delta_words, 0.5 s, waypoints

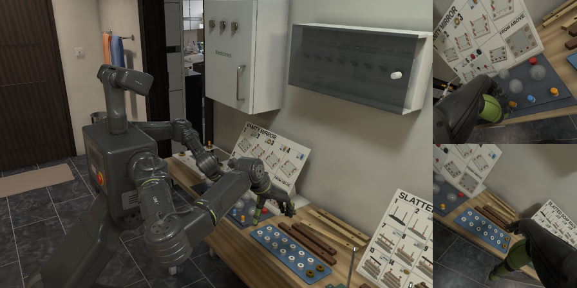R 165 624 922, -1 100 0, 84 1 55, 96, tips 15 -12 123, 21 106 124, 4 106 125, -13 107 122, -28 104 102. L 43 770 1266, -1 100 0, -68 0 -74, 9, tips 15 -30 124, 15 -64 126, 6 -44 74, -10 -40 66, -22 -39 60. Base. Camera 831, 0 38 92, 100 0 0

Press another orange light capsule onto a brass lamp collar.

R right 0 tipaway 0t500500500 L down 24 away 1 tipaway 0 close 1t500500500i500500500m500500499r500500499l500500500 B500500500
